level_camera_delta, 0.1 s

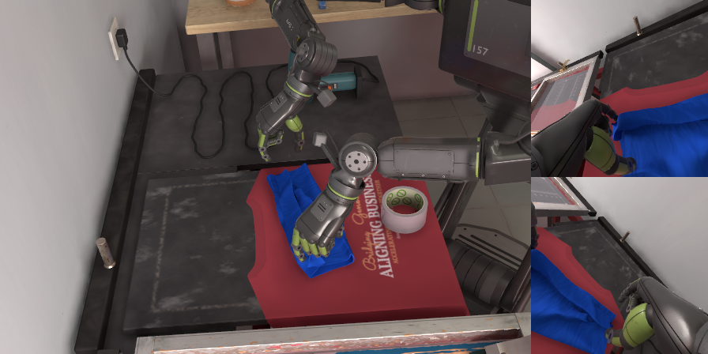R -33 830 1007, 8 100 3, -96 8 -27, 33, tips 15 14 124, 15 80 125, 6 44 74, -10 40 66, -22 40 59. L 31 891 793, 10 99 13, 85 -16 51, 48, tips 15 -4 125, 15 -90 125, 7 -43 74, -10 -40 66, -22 -39 59. Camera 946, -6 66 74, 100 8 0

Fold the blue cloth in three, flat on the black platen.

R500500500500500500499t500499500m500500500r500500499l500500499 L498501499501501500494t500497500i500506501m500500499r500500499l501500500
